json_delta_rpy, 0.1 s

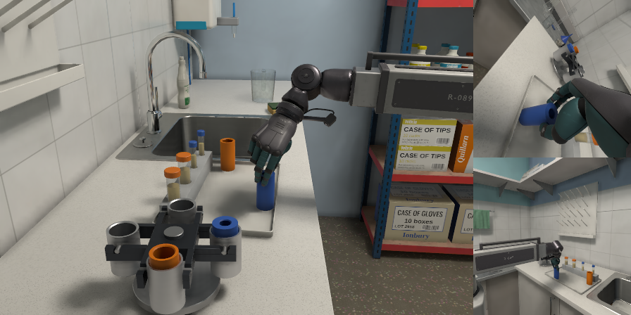R 642 -33 88, 28 -13 -95, 43 90 1, 37, tips 15 21 123, 24 73 123, 6 73 123, -9 31 78, -18 32 70. Base. Camera 691 819 465, 2 -93 -37, -100 -2 0

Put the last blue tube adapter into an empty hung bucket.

{"arm": {"grip": 0.23, "thumb": {"thumb_x": 0.0, "thumb_y": 8.2, "thumb_z": -1.6}, "index": {"index_x": 0.1, "index_y": -3.3, "index_z": -0.9}, "middle": {"middle_x": 0.0, "middle_y": -3.3, "middle_z": -1.6}, "ring": {"ring_x": -0.2, "ring_y": -0.9, "ring_z": -2.4}, "little": {"little_x": 0.3, "little_y": -0.5, "little_z": -2.1}}}
